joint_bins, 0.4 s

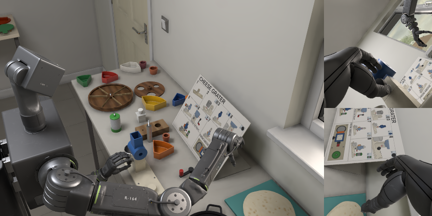R joints 69 29 -57 68 64 -58 -28, 702 -157 231, 30 -14 -94, 61 79 7, 72, tips 13 -3 105, 18 82 105, 3 81 105, -10 82 102, -24 82 89. L joints -26 12 -20 94 12 62 -30, 372 135 86, 100 0 0, 0 26 -97, 38, tips 16 -14 105, 18 -64 105, 3 -64 105, -10 -64 102, -23 -66 92. Torso joints 830. Base. Camera 48 -899 1151, 35 73 -59, 90 -44 -2

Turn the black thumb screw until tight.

128 128 128 128 128 128 128 227 128 128 128 128 128 128 128 128 128 128 128 128 128 128 128 121 135 134 147 132 118 130 120 126 128 128 128 128 128 128 128 128 128 128 128 128 128 128 128 128 128 128
